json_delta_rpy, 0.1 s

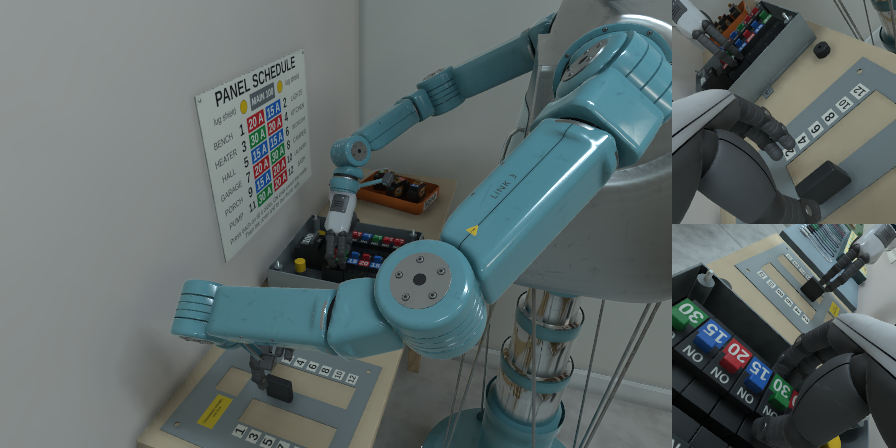R 426 47 67, 0 0 -100, -1 100 0, 37, tips 15 20 124, 24 71 125, 6 72 125. L 428 367 63, 0 0 -100, 4 100 0, 52, tips 15 -13 124, 24 -80 126, 6 -80 126. Base. Camera 137 806 631, 32 -80 -51, -94 -35 -3

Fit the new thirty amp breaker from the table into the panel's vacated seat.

{"right": {"position": {"x": 0.1, "y": -0.6, "z": -2.4}, "grip": 0.23}}
